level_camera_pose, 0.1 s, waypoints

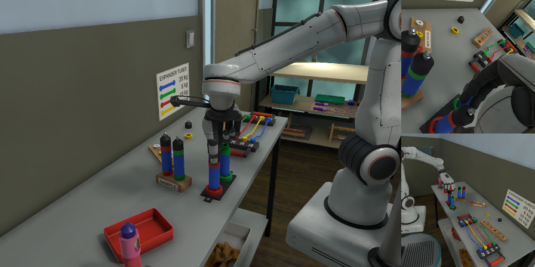R 37 423 800, 0 100 0, 9 0 100, 41, tips 21 35 177, 34 98 178, 8 98 178, -14 57 94, -30 55 85. Base. Camera 567, 0 41 91, 100 1 0
R509606450500600500509500600041t500500500i500500500m500500500r500500500l500500500 B500500500

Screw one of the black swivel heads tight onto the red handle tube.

R509606450499600500483500599041r500499499l501499499
